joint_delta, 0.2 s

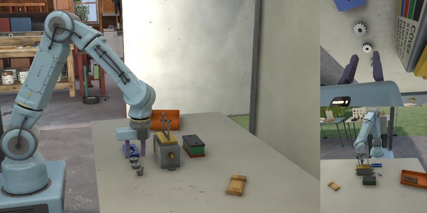R joints 0 20 -24 118 -1 51 44, 449 -142 852, 0 1 -100, 100 0 0, 37. Torso joints 371. Camera 284 -1227 1292, 20 95 -25, 98 -21 -2

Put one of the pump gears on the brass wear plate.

R503509503506511483500500
